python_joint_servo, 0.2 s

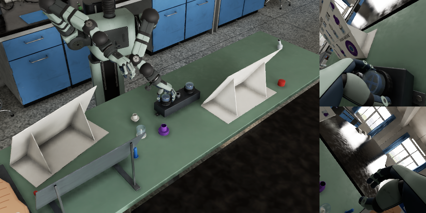R joints 161 25 30 112 18 0 -25, 555 -114 307, 31 12 -94, 88 35 33, 29, tips 12 18 104, 20 60 105, 5 60 105, -8 34 56. L joints 125 -15 36 89 66 -23 64, 516 99 73, 2 -1 -100, -41 -91 0, 55, tips 12 -5 104, 20 -72 105, 5 -73 106, -8 -34 55. Torso joints 669. Base. Camera 1681 -562 1097, -69 37 -62, 47 88 0
right.servo_j([2.802, 0.428, 0.518, 1.957, 0.309, -0.007, -0.442])
right.gripper.move(0.029)
right.move_thumb(0.012, 0.018, 0.104)
right.move_index(0.020, 0.060, 0.105)
right.move_middle(0.005, 0.060, 0.105)
right.move_ring(-0.008, 0.034, 0.056)
left.servo_j([2.184, -0.270, 0.626, 1.548, 1.150, -0.401, 1.121])
left.gripper.move(0.055)
left.move_thumb(0.012, -0.005, 0.104)
left.move_index(0.020, -0.072, 0.105)
left.move_middle(0.005, -0.073, 0.106)
left.move_ring(-0.008, -0.034, 0.055)
torso.move(0.669)
base.move(0.000, 0.000, 0.000)

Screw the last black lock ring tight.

right.servo_j([2.802, 0.429, 0.518, 1.957, 0.309, -0.007, -0.442])
right.move_thumb(0.012, 0.018, 0.105)
left.servo_j([2.197, -0.262, 0.628, 1.578, 1.131, -0.373, 1.105])
left.gripper.move(0.039)
left.move_thumb(0.012, -0.007, 0.104)
left.move_index(0.020, -0.071, 0.105)
left.move_middle(0.005, -0.072, 0.106)
left.move_ring(-0.008, -0.034, 0.056)
